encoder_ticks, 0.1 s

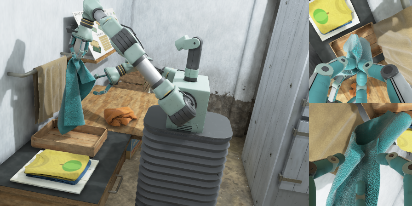R joints 101 32 -82 133 -161 94 132, 512 -11 1127, 77 41 -50, -53 84 -13, 58, tips 0 -37 147, 32 19 147, -32 18 147. L joints 135 2 -110 48 -109 130 -1, 569 69 1280, 24 15 -96, 96 7 26, 6, tips 0 4 146, 10 -11 146, -14 -6 143. Torso joints 329. Base. Camera 51 1342 1593, 9 -93 -35, -98 -14 11
3198,2408,1119,3566,221,3122,3547,58,0,-37,147,32,19,147,-32,18,147,3581,2070,796,2592,804,3527,2032,6,0,4,146,10,-11,146,-14,-6,143,329,0,0,2048

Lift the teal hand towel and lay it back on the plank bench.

3192,2387,1129,3552,210,3145,3582,59,0,-38,147,33,19,147,-32,19,147,3581,2070,797,2592,804,3527,2033,22,0,-22,128,-19,11,121,12,7,125,329,0,0,2048
